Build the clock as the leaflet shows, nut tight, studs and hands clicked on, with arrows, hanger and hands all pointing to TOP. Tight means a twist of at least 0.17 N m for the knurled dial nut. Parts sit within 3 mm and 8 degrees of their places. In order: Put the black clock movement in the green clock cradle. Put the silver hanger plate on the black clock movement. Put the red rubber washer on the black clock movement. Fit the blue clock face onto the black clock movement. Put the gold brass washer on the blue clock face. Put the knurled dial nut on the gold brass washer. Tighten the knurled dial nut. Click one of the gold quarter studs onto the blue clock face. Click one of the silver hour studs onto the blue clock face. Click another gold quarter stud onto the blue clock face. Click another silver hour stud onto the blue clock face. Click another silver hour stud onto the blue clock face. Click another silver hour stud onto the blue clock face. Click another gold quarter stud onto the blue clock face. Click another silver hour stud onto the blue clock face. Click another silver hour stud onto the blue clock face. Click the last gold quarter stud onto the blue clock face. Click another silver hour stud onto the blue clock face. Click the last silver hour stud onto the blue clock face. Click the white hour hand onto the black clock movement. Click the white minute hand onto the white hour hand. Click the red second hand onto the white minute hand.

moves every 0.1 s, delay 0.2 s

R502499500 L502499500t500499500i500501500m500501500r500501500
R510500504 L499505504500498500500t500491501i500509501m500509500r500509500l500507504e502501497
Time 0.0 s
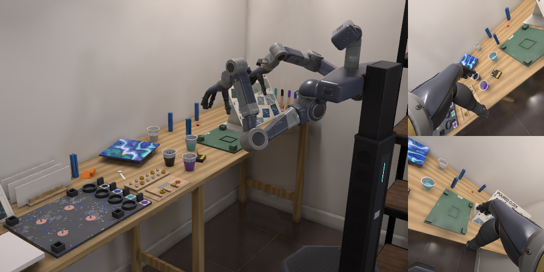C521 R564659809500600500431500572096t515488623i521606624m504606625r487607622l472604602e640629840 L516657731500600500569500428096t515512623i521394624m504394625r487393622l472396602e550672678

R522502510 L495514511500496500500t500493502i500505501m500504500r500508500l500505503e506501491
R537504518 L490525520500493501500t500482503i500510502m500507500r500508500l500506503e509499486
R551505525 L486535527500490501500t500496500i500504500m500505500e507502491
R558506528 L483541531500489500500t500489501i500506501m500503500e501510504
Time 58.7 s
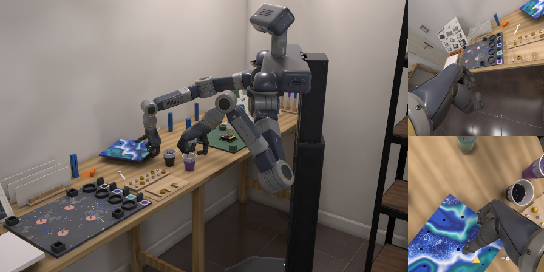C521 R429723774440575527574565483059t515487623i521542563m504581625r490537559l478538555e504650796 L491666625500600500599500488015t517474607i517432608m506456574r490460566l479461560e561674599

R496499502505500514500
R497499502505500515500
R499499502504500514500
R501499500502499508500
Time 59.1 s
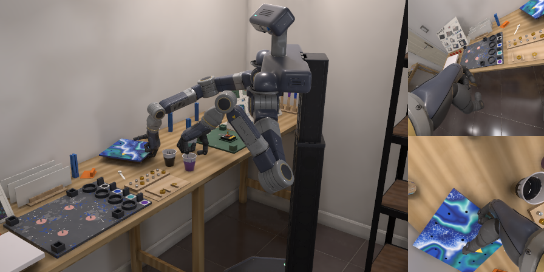C521 R426722775425558532558581489059t515487623i521542563m504581625r490537559l478538555e507652800 L490666625500600500599500488015t517474607i517432608m506456574r490460566l479461560e560674599

hold
hold
hold
R501500501m500492501
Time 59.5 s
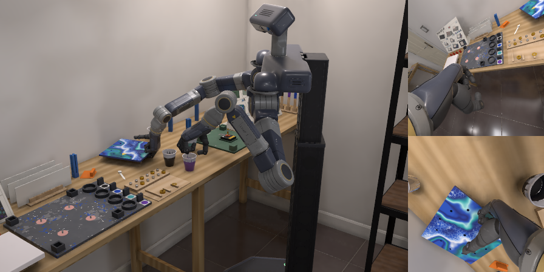C521 R425721775418547534547588493059t515487623i521542563m504581625r490537559l478538555e509652803 L490666625500600500599500488015t517474607i517432608m506456574r490460566l479461560e560674599

Rm500493502
Rm500493502
Rm500491500
Rm500490499
Rm500490498
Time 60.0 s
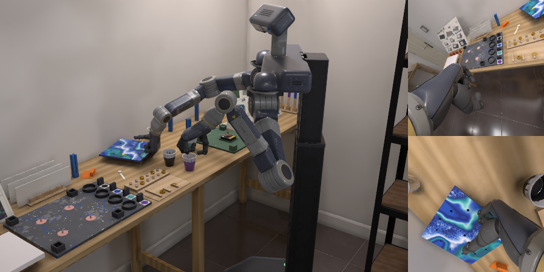C521 R425722775418547534547588493056t515487623i521542563m504574627r490537559l478538555e509652803 L490666625500600500599500488015t517474607i517432608m506456574r490460566l479461560e560674599

Rm500489498
Rm500489497
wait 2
R500497501
R500495501
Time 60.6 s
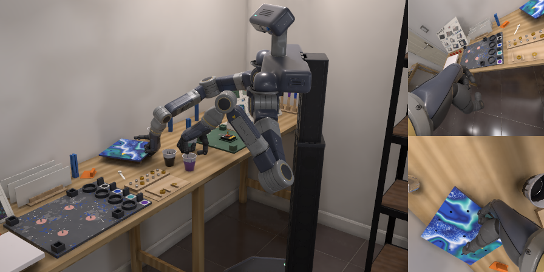C521 R425722775419547534548588493052t515487623i521541563m503568627r490537559l478538555e509653803 L490666625500600500599500488015t517474607i517432608m506456574r490460566l479461560e560674599

R501494501
R501494501e499494501
R501493501
R501491501i500500501m501490497
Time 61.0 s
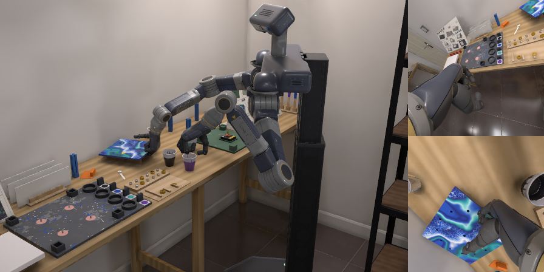C521 R425720775419547534548587492053t515487623i521541563m503568627r490537558l478538555e509652803 L490666625500600500599500488015t517474607i517432608m506456574r490460566l479461560e560674599

R501489501
R501489501
R501488501
R501485500501501501500
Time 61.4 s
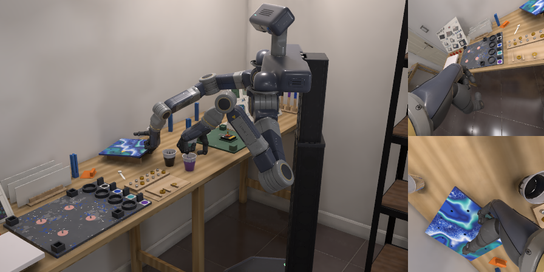C521 R425717775419548534548587492053t515487623i521541563m503570628r490537558l478538555e508649804 L490666625500600500599500488015t517474607i517432608m506456574r490460566l479461560e561674599

R501478500501504501500
R503470500500508501500
R509465502500513501500
R517464505500517501500e497481502
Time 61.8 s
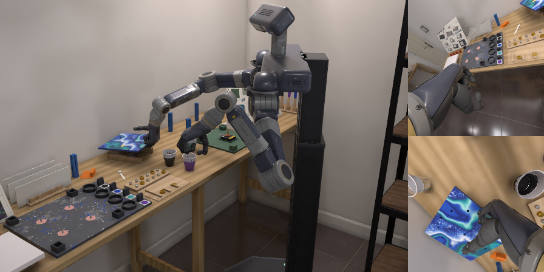C521 R425709776420547537547588491053t515487623i521541563m503570628r490537558l478538555e508646805 L490666625500600500599500488015t517474607i517432608m506456574r490460566l479461560e561674599

R527472509500519501500
R535482514501520501500
R539490516501519501500i500501501
R540494516501519501500r500500501
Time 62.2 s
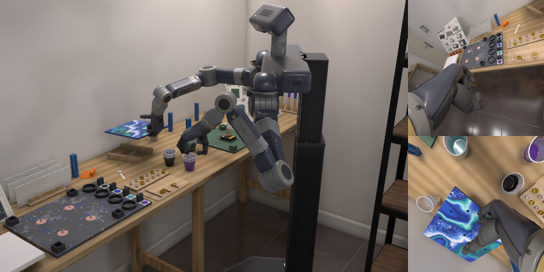C521 R434696779432547556543588479053t515487623i521541563m503569628r490537558l478538555e507640806 L490666625500600500599500488015t517474607i517432608m506456574r490460566l479461560e561674599

R540496516501520501500m501490496
R540496516501520501500
R540497516501519500500e512503512
R540497516501519500500e513500513
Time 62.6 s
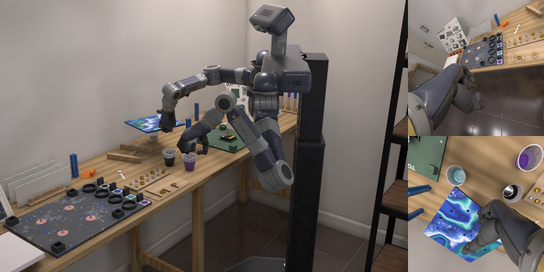C521 R452693787451546574534588468053t515487623i521542563m504569628r490537558l478538555e512640813 L490666625500600500599500488015t517474607i517432608m506456574r490460566l479461560e560674599

R539496516500519500500m500489496e512486514
R539496516500519500500e512474515
R539496516501520500500e511470512
R539496516501520500500e514472512 Le500499501
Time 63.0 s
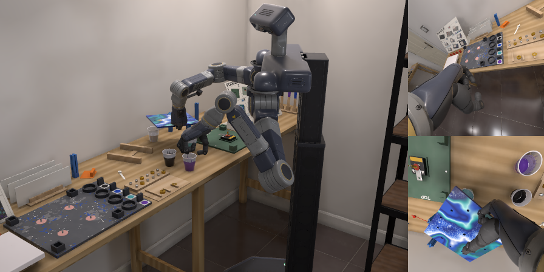C521 R470691794474546585524588460054t515487623i521542563m503570628r490537558l478538555e519638819 L490666625500600500599500488015t517474607i517432608m506456574r490460566l479461560e561674599

R539496517501519500500e518478514
R539496517501519500500e520480513 Le499500499
R539496517501519500500e521480512
R539496517501519500500e525488513
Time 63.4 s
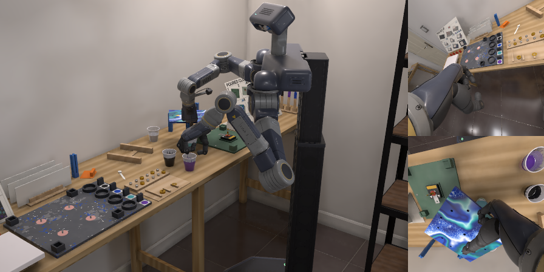C521 R488690801500545589511589455053t515487623i521542563m503570628r490537559l478538555e526627826 L490666625500600500599500488015t517474607i517432608m506456574r490460566l479461560e561674600

R539495517501519500500e528493514
R539497517501519499500e528484511
R538501518501519499500e528484509
R536508516501519500500e528497509
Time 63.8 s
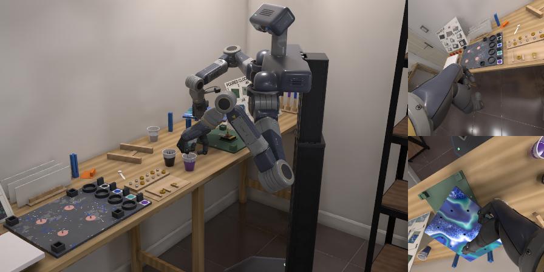C521 R507688809525544586498589454054t515487623i521542563m503570628r490537559l478538555e537621832 L490666625500600500599500488015t517474607i517432608m506456574r490460566l479461560e561674599

R527521512500519500500m501489496e520510508
R517531509500517499500
R508529505501513499500
R502522501501508500500
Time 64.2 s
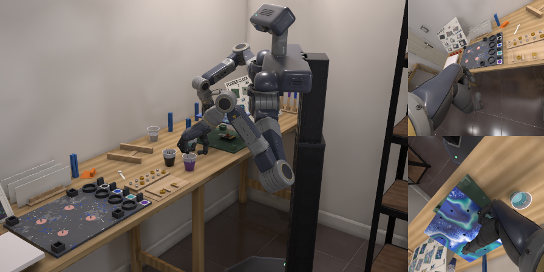C521 R521695815549544575486589457054t515487623i521542563m503570628r490537559l478538555e549619836 L491666625500600500599500488015t517474607i517432608m506456574r490460566l479461560e561674599

R500512499
hold
hold
hold
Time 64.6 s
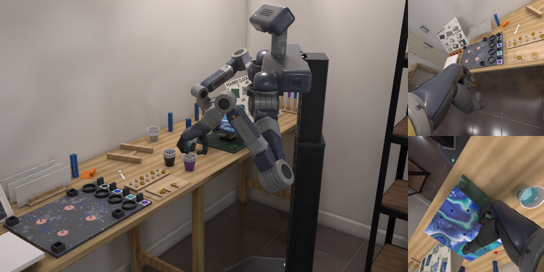C521 R522704816557543570482589459054t515487623i521542563m503570628r490537559l478538555e549626836 L490666625500600500599500488015t517474607i517432608m506456574r490460566l479461560e560674599

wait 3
R501499500
hold
hold
R502504499501500499500
R503509497501500497500r500500501
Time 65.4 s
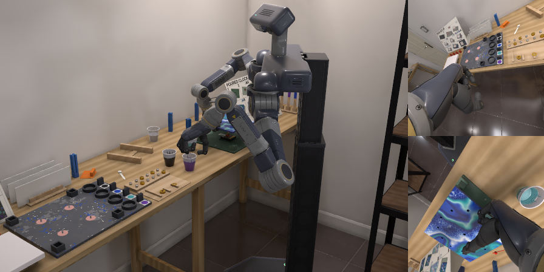C521 R522704816557544570482589459054t515487623i521542563m503570628r490537559l478538555e549626836 L490666625500600500599500488015t517474607i517432608m506456574r490460566l479461560e561674599

R503510497501500497500
R502509497501500497500
R501509498
R502509499m501489496
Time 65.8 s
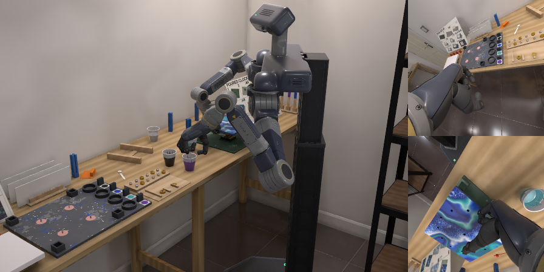C521 R523707815558541570484590460054t515487623i521542563m503570628r490537559l478538555e547628836 L490666625500600500599500488015t517474607i517432608m506456574r490460566l479461560e561674599

R502509500
R501508500
R500508500
R501507500
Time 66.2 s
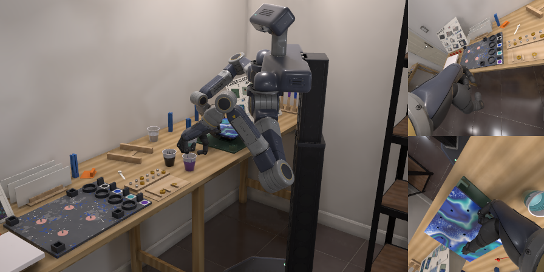C521 R523711815559540570486590460054t515487623i521542563m504570628r490537559l478538555e546631835 L490666625500600500599500488015t517474607i517432608m506456574r490460566l479461560e561674599

R501505500
R500502500e497500499
R500501499e494497498
Re495499498
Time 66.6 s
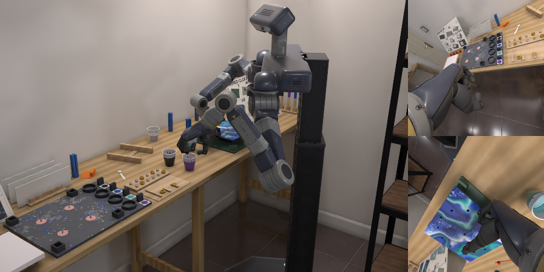C521 R523715815559540570486590460054t515487623i521542563m504570628r490537559l478538555e545634835 L490666625500600500599500488015t517474607i517432608m506456574r490460566l479461560e561674599

R501500499
R502500499
hold
R502500501
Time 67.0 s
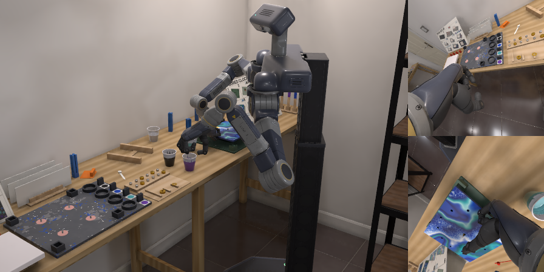C521 R523715815559540570486590460054t515487623i521542563m504570628r490537559l478538555e544633835 L490666625500600500599500488015t517474607i517432608m506456574r490460566l479461560e561674599

hold
R501500501
R500500501
R499501500
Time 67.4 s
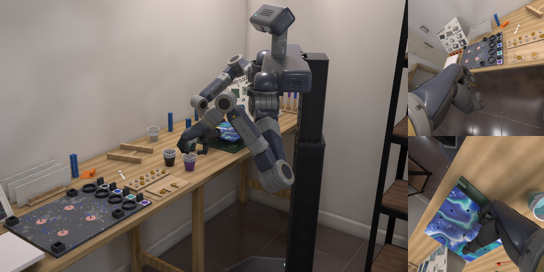C521 R523716815559541570486590460054t515487623i521542563m504570628r490537559l478538555e545633835 L490666625500600500599500488015t517474607i517432608m506456574r490460566l479461560e561674599

hold
R501500499
R502502499
R502503499
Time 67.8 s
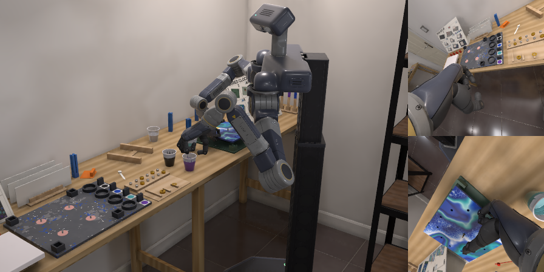C521 R523716815559541570486590460054t515487623i521542563m504570628r490537559l478538555e544634835 L490666625500600500599500488015t517474607i517432608m506456574r490460566l479461560e561674599

R501504500
R501504500
hold
R501500500i500500501
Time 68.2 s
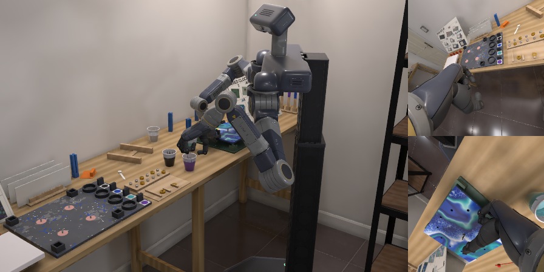C521 R523718815559541570486590460054t515487623i521542563m504570628r490537559l478538555e544635835 L490666625500600500599500488015t517474607i517432608m506456574r490460566l479461560e561674599

hold
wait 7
R501500499501499500500
R502501499
R502502499500499500500
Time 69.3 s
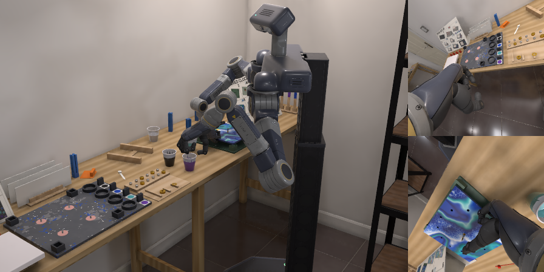C521 R523719815559541570486590460053t515488623i521541564m504570628r490537559l478538555e544635835 L490666625500600500599500488015t517474607i517432608m506456574r490460566l479461560e561674599

R501503500
R501503500
R501503500
R501502499
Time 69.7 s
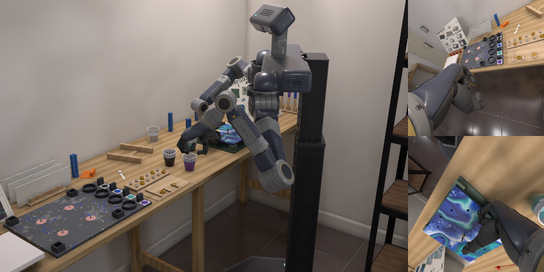C521 R523720815558541571486590459053t515488623i521541564m504570628r490537559l478538555e544636835 L490666625500600500599500488015t517474607i517432608m506456574r490460566l479461560e561674599

R501502499
hold
Rm500490497
hold
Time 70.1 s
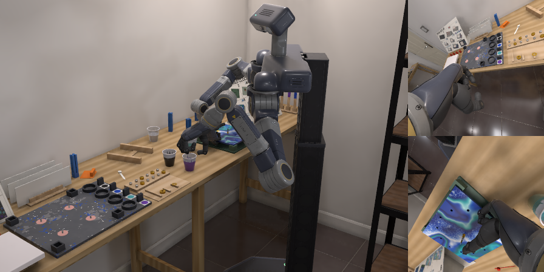C521 R523721815558541571486590460053t515488623i521541563m504569628r490536559l478538555e544637834 L490666625500600500599500488015t517474607i517432608m506456574r490460566l479461560e561674599

Rm500491497
Rm500497499
Rm500501499
Rm500504499
Rm500506499
Rm501507500
Rm500502501
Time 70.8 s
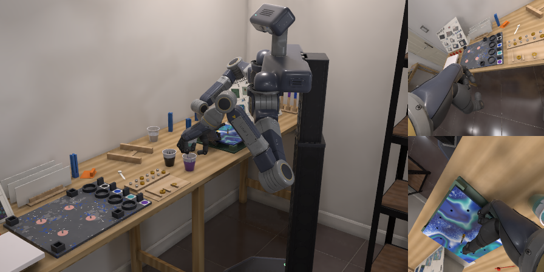C521 R524721814558541571486590460054t515488623i521541563m503572627r490536559l478538555e544637835 L490666625500600500599500488015t517474607i517432608m506456574r490460566l479461560e560674599

Rm500500502
R501501500m500497502
Rm500496502
Rm500498500
Rm500500499
hold
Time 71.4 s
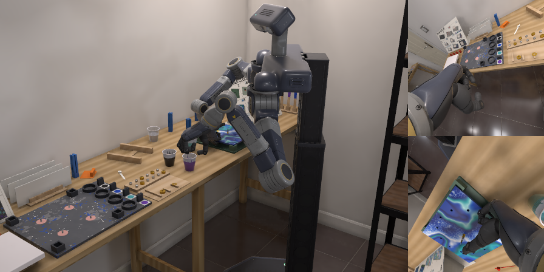C521 R523721815557541571486590460055t515487623i521541564m504572629r490537559l478538555e544637834 L490666625500600500599500488015t517474607i517432608m506456574r490460566l479461560e560674599

Rm500501499
hold
Re506514500
Re517529501
R501501500e519535499
Re518536496
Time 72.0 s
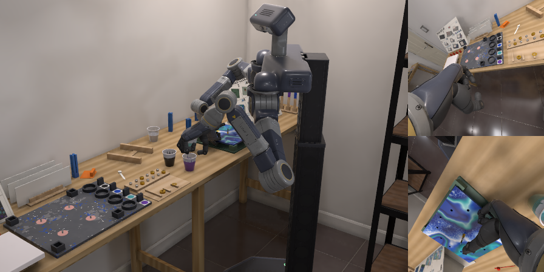C521 R523721814558541571486590460055t515487623i521541564m504572628r490537559l478538555e545639835 L490666625500600500599500488015t517474607i517432608m506456574r490460566l479461560e560674599

Re518536493
Re516535490
R501501500500500500500e515532489
R500499499495500504500e518520494
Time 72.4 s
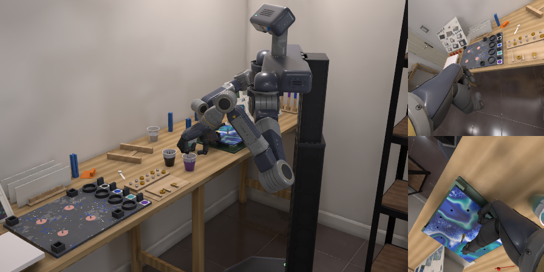C521 R523721814557541571486590459055t515487623i521541564m504572628r490537559l478538555e554654833 L490666625500600500599500488015t517474607i517432608m506456574r490460566l479461560e560674599

R500498499490500507500
R499499498488499508500i500500499m500501500r500501499
R498499496488500509500i500500499r500501499
R498500494488500509500m500501499
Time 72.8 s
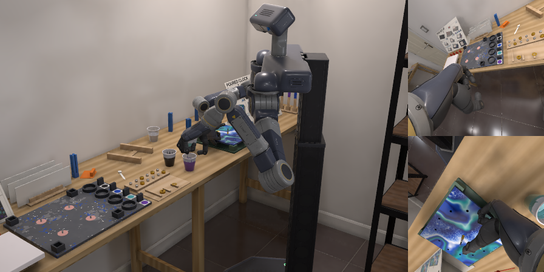C521 R523721814555550567481586452055t515487623i521542564m504572628r490537559l478538555e563663831 L490666625500600500599500488015t517474607i517432608m506456574r490460566l479461560e560674599

R497500494489500509500
R496500494489500508500
R496501494488500508500m500501499
R496502493489500508500
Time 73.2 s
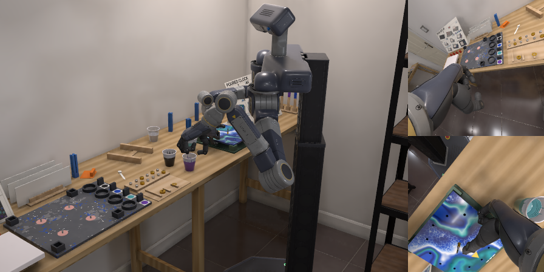C521 R521722811547568557470572438055t515487623i521542563m504574627r490538559l478538555e572664830 L490666625500600500599500488015t517474607i517432608m506456574r490460566l479461560e560674599

R496501493490500507500
R498497496493500505500m500501499
R500492498
R500482499499500501500
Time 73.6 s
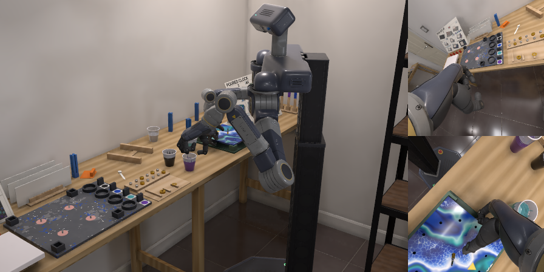C521 R519723808538581544462557427056t515487623i521542563m504574626r490538559l478538555e579667828 L490666625500600500599500488015t517474607i517432608m506456574r490460566l479461560e560674599

R500474500499501501500
R501472500497508503500
R501474501494517506500
R502480503492525509500e525506490
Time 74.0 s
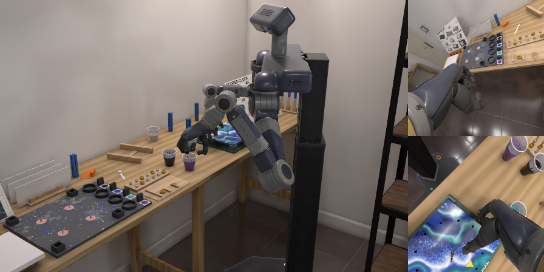C521 R518715807536584541460553425056t515487623i521542563m504575625r490538559l478538555e580666829 L490666625500600500599500488015t517474607i517432608m506456574r490460566l479461560e560674599

R502488504492529511500
R502493503495523509500
R501496501497515507500
R500497500498511505500
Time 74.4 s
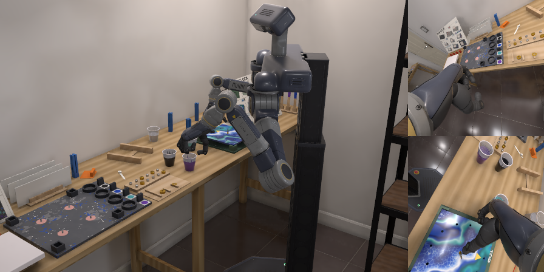C521 R518707807535592519430539440056t515487623i521542563m504575625r490538559l478538555e590668824 L490666625500600500599500488015t517474607i517432608m506456574r490460566l479461560e560674599

R501497501499510505500e509512486
R501496501499510505500e500531473
R501496501499510505500e483553453
R502496500499515508500e472560436
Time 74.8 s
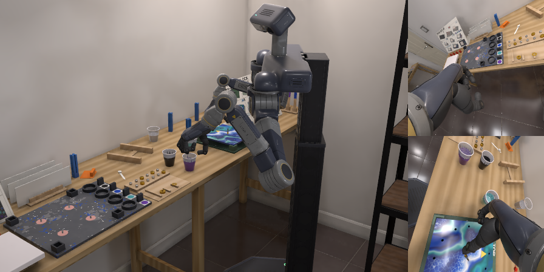C521 R518706807530595510418531452056t515487623i521542563m504575625r490538559l478538555e596673818 L490666625500600500599500488015t517474607i517432608m506456574r490460566l479461560e560674599

R503495500499521510500e468552428
R503494500500524511500e467537431
R503494500501523511500e470524437
R504494500502521510500e473514444
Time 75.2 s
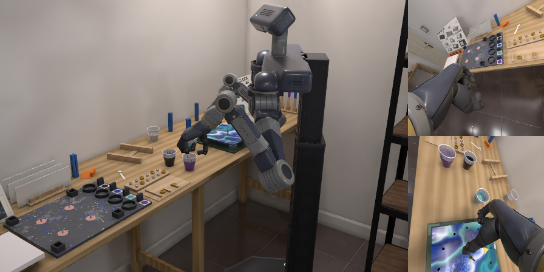C521 R518704808518598501405517475056t515487623i521542563m504575625r490538559l478538555e586697792 L490666625500600500599500488015t517474607i517432608m506456574r490460566l479461560e560674599

R503495500502518508500e478507455
R502496500502513505500e485503469
R502498500501506502500e493500485
hold
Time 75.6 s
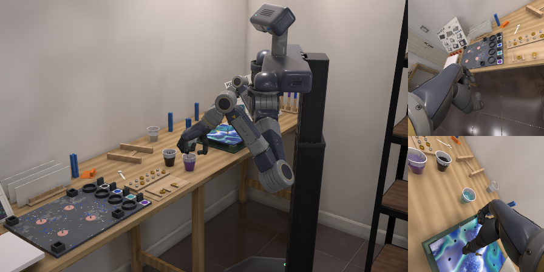C521 R518701807503600499400503504056t515487623i521542563m504575625r490538559l478538555e574704767 L490666625500600500599500488015t517474607i517432608m506456574r490460566l479461560e560674599

hold
hold
hold
Ri500499501
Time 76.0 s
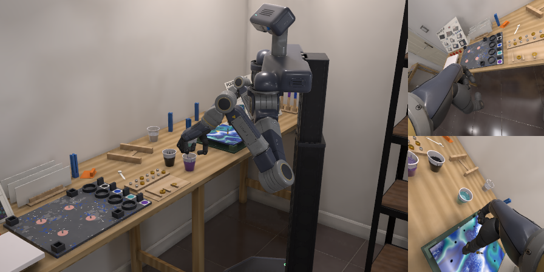C521 R519701807500600500401500513056t515487623i521542563m504575625r490538559l478538555e572704763 L490666625500600500599500488015t517474607i517432608m506456574r490460566l479461560e560674599

Ri500494517m500493497
R501500501i500505546m501479484r500500501
Ri499539559m502470464r500501503l500500502
Ri496564541m502478458r500502506l501500502
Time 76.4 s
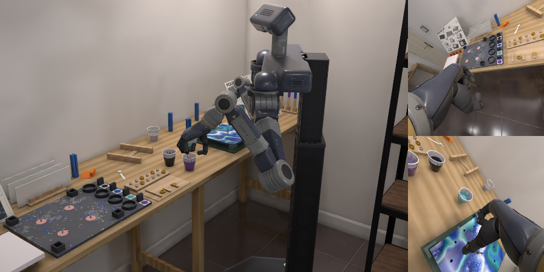C521 R519701807500600500401500513054t515487623i520539568m504574624r490538559l478538555e572704763 L490666625500600500599500488015t517474607i517432608m506456574r490460566l479461560e560674599

Ri496558513m501490472l501501504
Ri496530497m501499485
Ri498511497r500500502
Rr500501501
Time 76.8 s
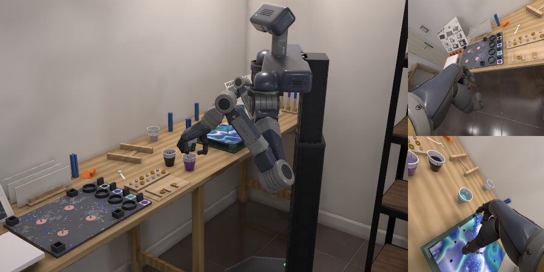C521 R519701807500600500401500513069t515487623i517600626m506543579r490539564l478538558e573704763 L490666625500600500599500488015t517474607i517432608m506456574r490460566l479461560e560674599

Rm500500499r500501501
B502503500
B507512500
B515525500
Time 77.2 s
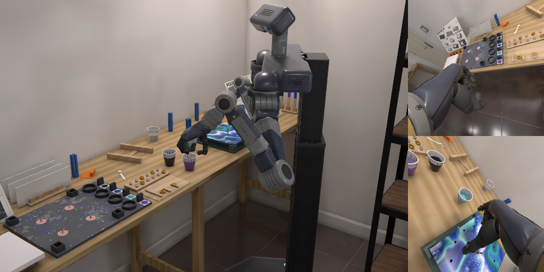C521 R519701807500600500401500513073t515488623i515606624m506544575r490540566l478539559e573704763 L490666625500600500599500488015t517474607i517432608m506456574r490460566l479461560e560674599

B523536500
B528543500
B529546500
B526543500
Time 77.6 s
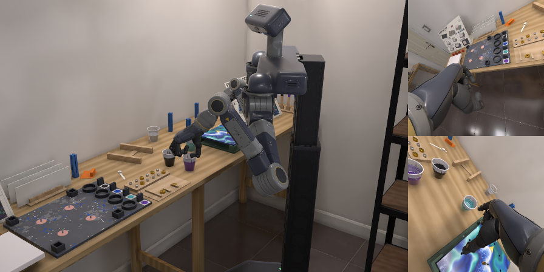C521 R510701797500600500401500513073t515488623i515606624m506544575r490540566l478539559e565704754 L482665614500600500599500488015t517474607i517432608m506456574r490460566l479461560e553674590

B521535500
B515523500
B507510500
hold
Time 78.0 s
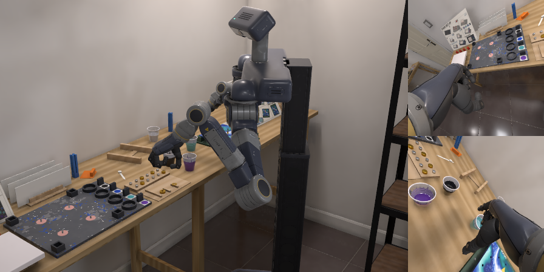C521 R496701779501600501401501513073t515488623i515606624m506544575r490540566l478539559e551704737 L468666597500600501599500488015t517474607i517432608m506456574r490460566l479461560e539674573

hold
hold
hold
hold
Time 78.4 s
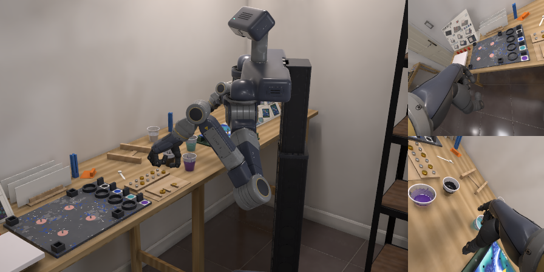C521 R496701780500600500401500513073t515488623i515606624m506544575r490540566l478539559e549704735 L468665597500600500599500488015t517474607i517432608m506456574r490460566l479461560e537673571

hold
hold
hold
hold
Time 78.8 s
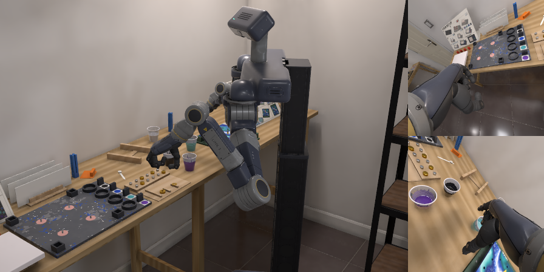C521 R495701779500600500401500513073t515488623i515606624m506544575r490540566l478539559e549704735 L467666596500600501599500488015t517474607i517432608m506456574r490460566l479461560e537674571

hold
hold
hold
Re496500498
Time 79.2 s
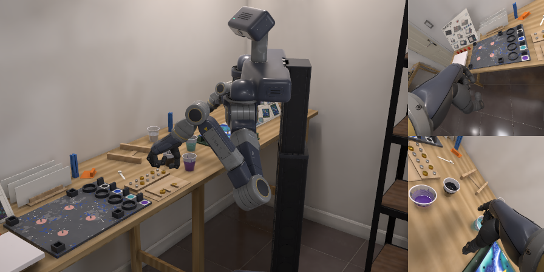C521 R495701779500600500401500513073t515488623i515606624m506544575r490540566l478539559e549704735 L467666597500600500599500488015t517474607i517432608m506456574r490460566l479461560e537674571

hold
hold
hold
Re496500498
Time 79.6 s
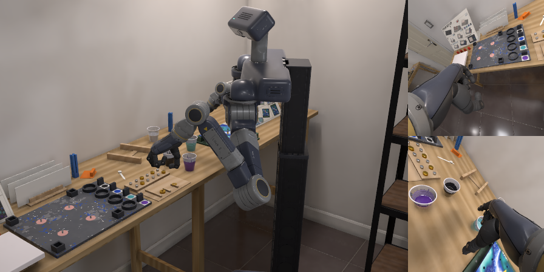C521 R495701779500600500401500513073t515488623i515606624m506544575r490540566l478539559e548704734 L467666597500600500599500488015t517474607i517432608m506456574r490460566l479461560e537674571

hold
hold
hold
hold
